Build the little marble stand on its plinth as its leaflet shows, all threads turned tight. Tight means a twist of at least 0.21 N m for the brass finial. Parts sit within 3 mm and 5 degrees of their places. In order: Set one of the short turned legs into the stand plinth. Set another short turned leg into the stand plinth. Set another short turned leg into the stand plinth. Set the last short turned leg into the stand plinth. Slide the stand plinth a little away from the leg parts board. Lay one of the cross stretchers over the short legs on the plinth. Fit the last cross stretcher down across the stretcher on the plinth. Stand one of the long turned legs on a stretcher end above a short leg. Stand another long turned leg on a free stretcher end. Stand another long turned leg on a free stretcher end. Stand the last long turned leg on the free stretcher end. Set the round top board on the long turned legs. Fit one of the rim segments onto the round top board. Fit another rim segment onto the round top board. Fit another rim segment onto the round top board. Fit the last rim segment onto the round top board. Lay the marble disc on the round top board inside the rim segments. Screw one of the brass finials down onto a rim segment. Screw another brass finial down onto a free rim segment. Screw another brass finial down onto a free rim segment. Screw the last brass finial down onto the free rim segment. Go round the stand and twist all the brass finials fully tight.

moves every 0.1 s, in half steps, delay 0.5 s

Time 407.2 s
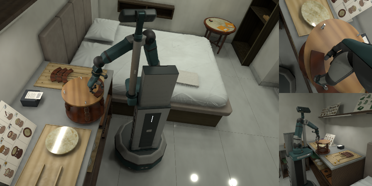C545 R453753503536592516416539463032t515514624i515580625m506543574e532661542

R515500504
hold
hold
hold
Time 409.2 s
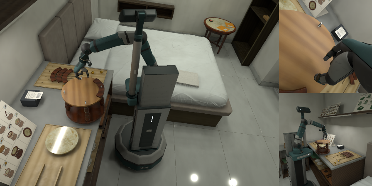C545 R419746528530595507406531482028t515517624i515577625m506543575e516667546

R443562584504508512500
R443562584504508512500
R443562584504508514500
R443562584504508514500
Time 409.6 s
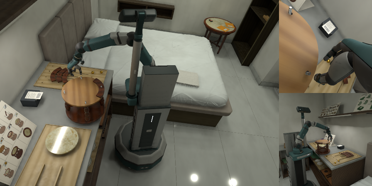C545 R404755545524597506403524491028t515517624i515577625m506543575e504673550

R443564584504508512500
R443564584504508512500
R443562584506506511500
R445562584506506511500
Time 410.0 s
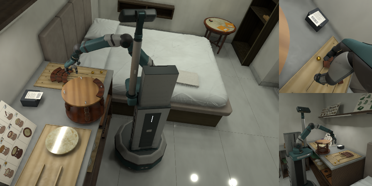C545 R391768561517598507401517498028t515517624i515577625m506543575e494682556

R445562582506506511500
R444562580506506511500
R449554571505504509500
R460546560505502509500
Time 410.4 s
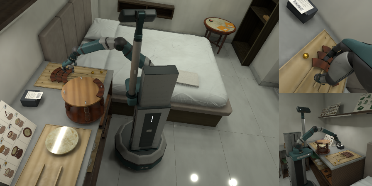C545 R379781579510599509401510503028t515517624i515577625m506543575e484694563

R471532542505502507500
R483520526
R492508513
hold
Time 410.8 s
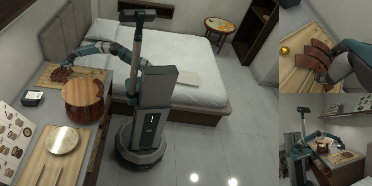C545 R367793594505599511400504508028t515517624i515577625m506543575e476712570

hold
hold
R500508500
R498516500
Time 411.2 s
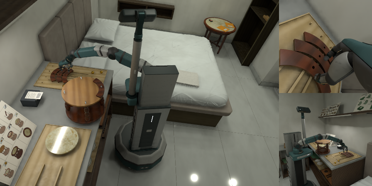C545 R363798601502599513400501509028t515517624i515577625m506543575e473721573

R498530498
R496540499
R498542498
R498534500
R504522499
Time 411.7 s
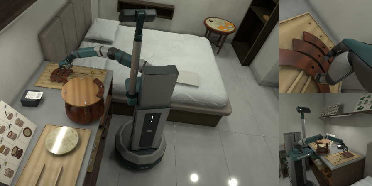C545 R363799601502599514400500509028t515517624i515577625m506543575e473722573

R510514499
R510510499
R506510501
hold
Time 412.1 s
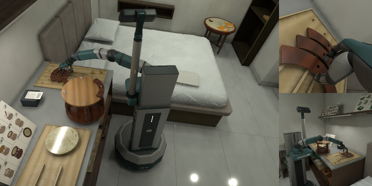C545 R362807601502599513400500509028t515517624i515577625m506543575e472727573

R500502500
Rt500505500i500496500
hold
Rt500505500i500496500
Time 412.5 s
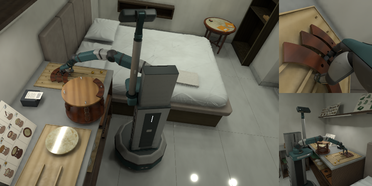C545 R363809601502599514400500509028t515517624i515577625m506543575e472726573

Rt500504500i500496500
Ri500496500
Rt501515497i502485497m500500497
Rt502525493i503474493
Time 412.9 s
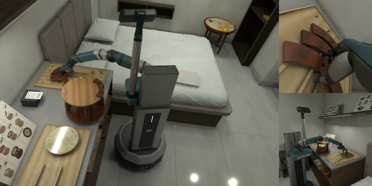C545 R363810601502599514400500509024t515520624i515575625m506543575e472727573

Rt502528491i503472491m500500497
Rt502530490i503471490m500500497
Rm500500497
Rm500500497
Rm500500497
hold
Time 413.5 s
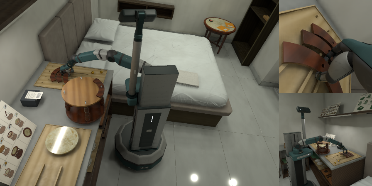C545 R363810601502599514400500509020t515523624i516572625m506543572e472727573

Ri505471490m500500497
hold
R502498500m500500497
R502490500
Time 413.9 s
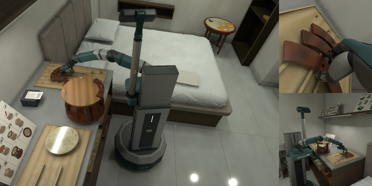C545 R363810601502599514400500509019t515523624i514572625m506543567e472727573

R502478500
R504458497m500501499
R507438491
R521422475500498500500
R535418457500494500500
R547418445500492500500
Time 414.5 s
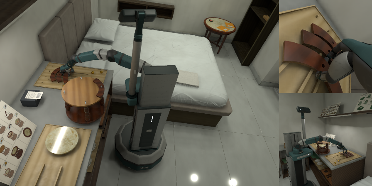C545 R363809601501599514400500509019t515523624i514572625m506543564e472725573

R550420439500492500500
R552422436500492498500
R554424434500492498500
R554424434500492498500
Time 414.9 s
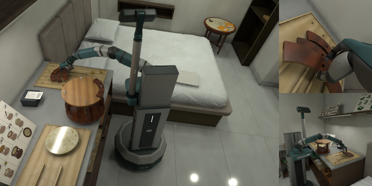C545 R366796597501599514400500507020t515523624i514572625m506544563e476710570

R552424434500492498500
R552424434500492498500
R552424434500490498500t501529490
R553424432500490498500
